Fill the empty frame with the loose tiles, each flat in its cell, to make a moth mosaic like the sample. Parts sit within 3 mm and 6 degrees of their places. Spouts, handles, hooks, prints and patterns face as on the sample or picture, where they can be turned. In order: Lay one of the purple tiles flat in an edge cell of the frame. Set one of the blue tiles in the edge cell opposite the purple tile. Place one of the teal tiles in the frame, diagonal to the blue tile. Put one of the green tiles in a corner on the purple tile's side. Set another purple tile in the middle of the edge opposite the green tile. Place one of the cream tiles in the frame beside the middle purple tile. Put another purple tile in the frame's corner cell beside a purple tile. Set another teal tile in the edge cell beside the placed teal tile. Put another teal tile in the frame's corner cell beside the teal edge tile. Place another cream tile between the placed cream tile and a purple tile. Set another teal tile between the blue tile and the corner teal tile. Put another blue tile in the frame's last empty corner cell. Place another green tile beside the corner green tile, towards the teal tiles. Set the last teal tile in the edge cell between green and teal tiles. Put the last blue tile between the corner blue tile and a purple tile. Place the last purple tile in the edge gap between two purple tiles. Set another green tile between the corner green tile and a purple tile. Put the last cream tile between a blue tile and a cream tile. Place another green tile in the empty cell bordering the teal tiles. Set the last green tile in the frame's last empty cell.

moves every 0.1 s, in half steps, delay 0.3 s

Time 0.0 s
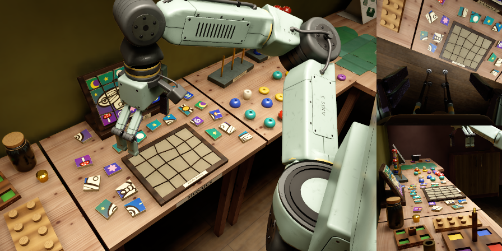C543 R480615369500600500549500587120e562579397

hold
B500499495
B501497482
B502493464
B503490448
B504488438
B504488434
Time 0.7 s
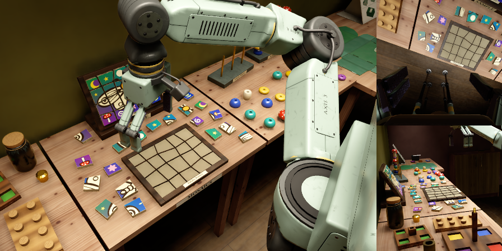C543 R482615373500600500552500586120e564579398

B503488436
B503489444
B502492458
B502495475
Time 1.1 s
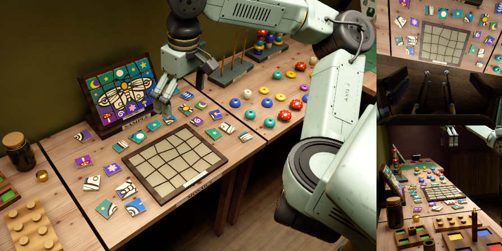C543 R500615398500600500566500575120e583579407

hold
hold
hold
hold
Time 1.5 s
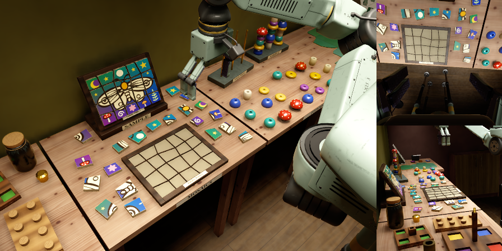C543 R513615411499600500574501568120e600579412

hold
R495512497
R483530492500502500500
R461570481500504500500
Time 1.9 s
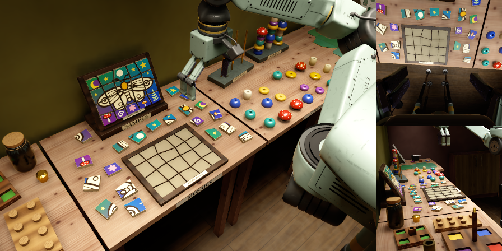C543 R513615410500600500573500568120e599579412

R443608471500506500500e451536539
R429632467500506500500e434556551
R431628467500506500500
R448592475
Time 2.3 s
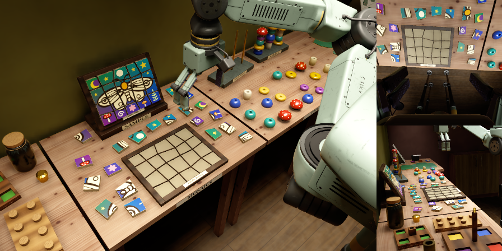C543 R508624408500600500575500566120e597581414

R473550484
R489520494
hold
hold
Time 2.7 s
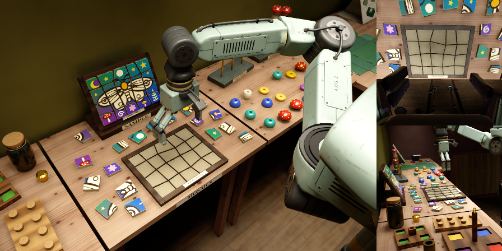C543 R496647402501600500577499564120e584590422

hold
R491502504500506500460
R476506507500512500460
R444514515500528500460
R413522522500542500460e419512515
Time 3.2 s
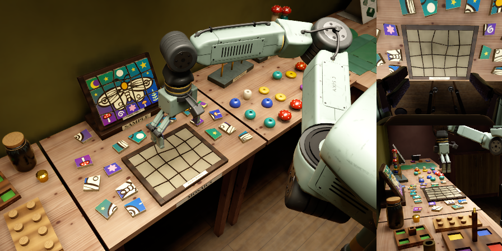C543 R495648402500600500577500564120e583591423

R390528526502554500460e394528518
R378532525502560500460e385524510
R372532526502564502466e384512498
R369532527502566502500e382508487
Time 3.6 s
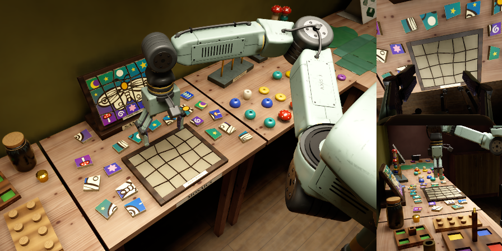C543 R482651405501600500589500545093e572591425

R375532531502564502500e385516482
R372534534502564502500e383524475
R376538537502562502500e386530468
R374544543502564502500e382538458
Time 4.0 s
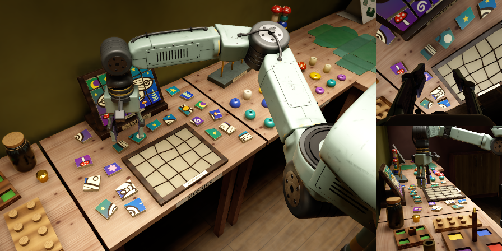C543 R456658411501600500600499501056e548595425

R388542546502560502500e394538453
R402536549502554502500
R433524537503536503500
R465514521503520503500
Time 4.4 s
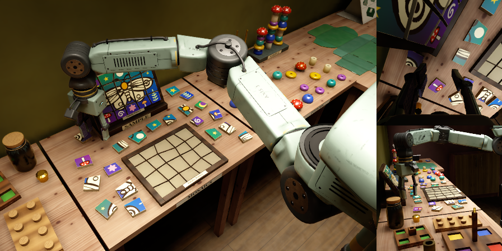C543 R431666419501600499591499459054e524601418

R486506509
hold
hold
R500498500500500500500
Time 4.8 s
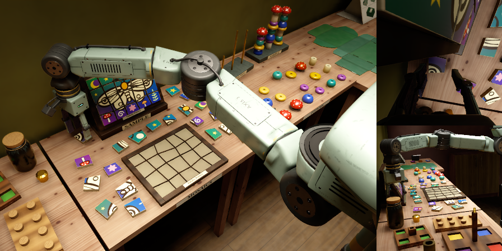C543 R419670425500600500579500439054e508608410

hold
hold
hold
hold
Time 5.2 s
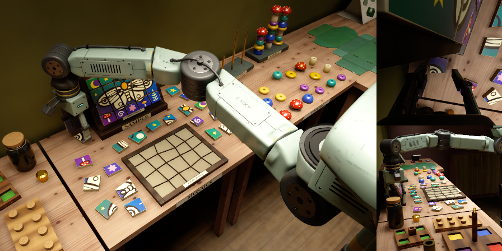C543 R419670425500600500579500439054e508608410

R495518503500502500500
R493532505500504500500
R495534503
R498520500
R500508500
hold
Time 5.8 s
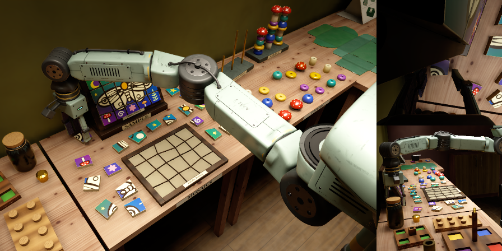C543 R418674426500600500578500437054e507610409

hold
R500500500500500500483
hold
hold
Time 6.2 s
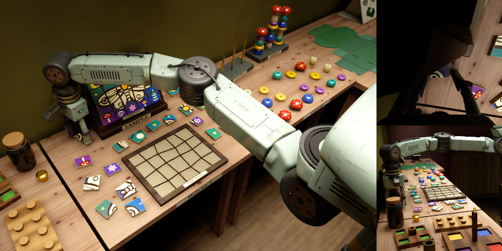C543 R418676426500600500578500437054e507611409

hold
hold
hold
R500500500500500500493
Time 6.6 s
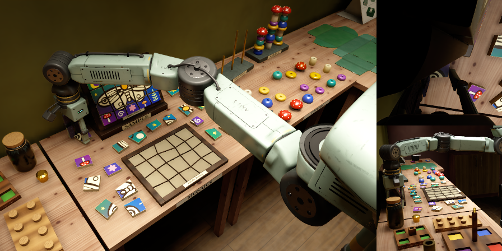C543 R418676426500600500578500437042e507611409

R500500500500500500504
hold
hold
hold
hold
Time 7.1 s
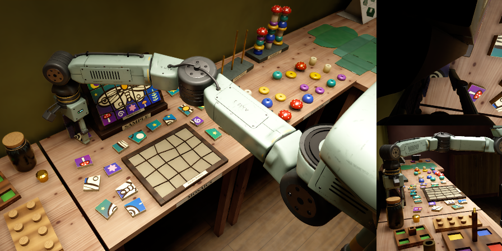C543 R418676426500600500578500437042e507611409

R500490500
R500476498500498500500
R505454497500492500500
R509440494500482500500e512464503
R521444488500454500500e524460511
R533456480500426500500
R544474475498408498500
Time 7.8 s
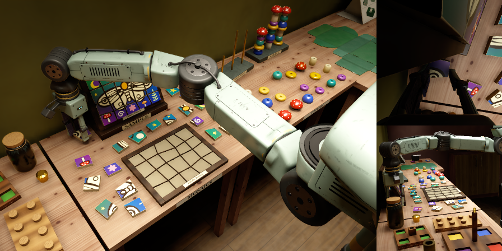C543 R418672425500600500579500439042e507609409

R547484469498398498500e551488529
R547494469498394498500e549492527
R549498470500392500500e551494527
R549500472498394500500e548504527
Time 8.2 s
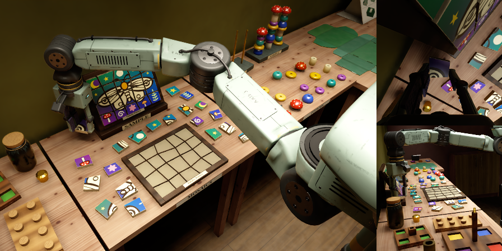C543 R424662422500600500598500481042e515603413

R549500470498392498500e544508524
R549500470498392498500e541508521
R550502468500392498500e541502517
R547500471500394500500e539506517
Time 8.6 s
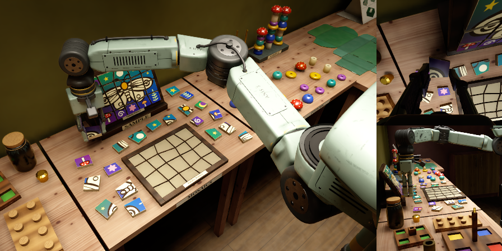C543 R434661415499600501585500553042e525602419

R547500469498392498500e539512517
R547500471498394498500e538510514
R549500470498392498500e536508512
R549500470500394500500e536512512
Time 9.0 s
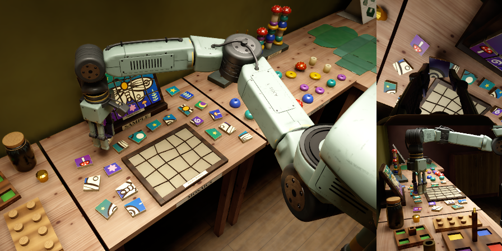C543 R444662409500600501524499597042e534603423

R549500470498392500500e536514512
R547500469498394498500e534516511
R547500469500394498500e531512509
R547500469500392500500e533518509
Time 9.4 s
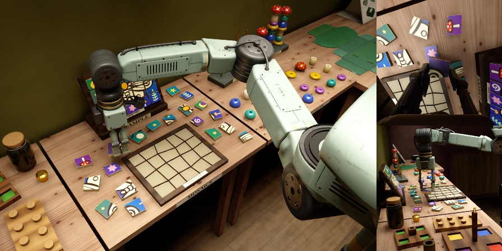C543 R455661403500600500450500587042e542605426

R547500471498394500500e529516506
R549502470498394498500e527518506
R549506470500394498500e527520506
R545512473500400500500e527524506
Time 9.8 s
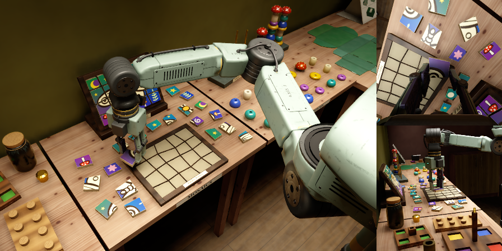C543 R465662396499600501404499528042e549608428

R538514475498412500500e525526505
R526514483498440498500e514518503
R516510491500464498500
R507506497
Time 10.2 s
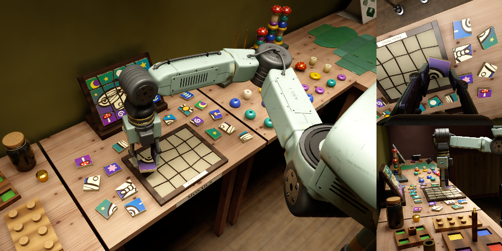C543 R474663390500600501410500456042e555612429

R502502498500496500500
hold
hold
R500516502
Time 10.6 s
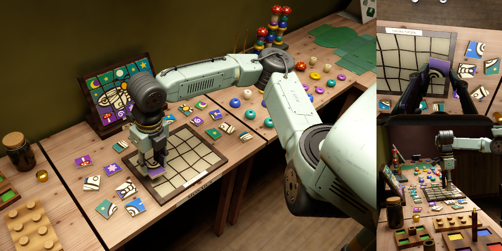C543 R478665388500600500428500431042e557615430

R500532502
R500538502
R500532500
R500522500
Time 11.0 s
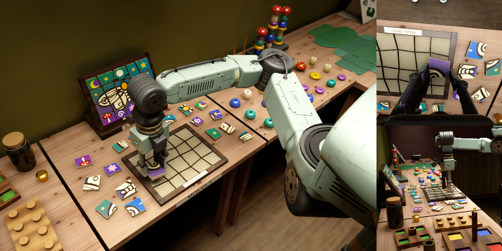C543 R478668388500600500428500431042e558617430

R500514500500500500510
R500506500500500500505
hold
hold
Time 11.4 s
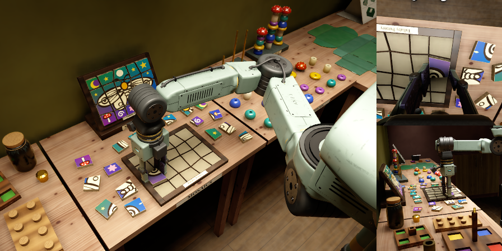C543 R478673388500600500428500431042e558620430

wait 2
R500488500
R500478500500500500509e502482500
R496478491
R490484479500504500500
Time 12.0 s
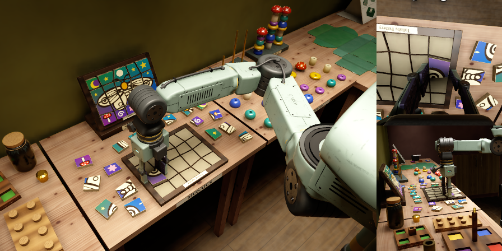C543 R478673388500600500428500431047e558620430

R478492448500514500500
R468496422500520500500
R463502406500524500500e412488483
R465508407500524500500e412490479
